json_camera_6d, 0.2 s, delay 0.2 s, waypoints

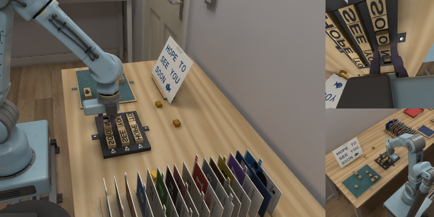R -165 45 949, -4 82 58, -95 15 -27, 23. Camera 632, 5 -81 -58
{"arm": {"position": [-0.165, 0.045, 0.949], "rotation": [0.309, 0.559, -0.770, -0.950, 0.149, -0.273], "gripper": 0.023}}

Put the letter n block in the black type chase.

{"arm": {"position": [-0.164, 0.060, 0.953], "rotation": [0.301, 0.567, -0.767, -0.953, 0.143, -0.268], "gripper": 0.017}}
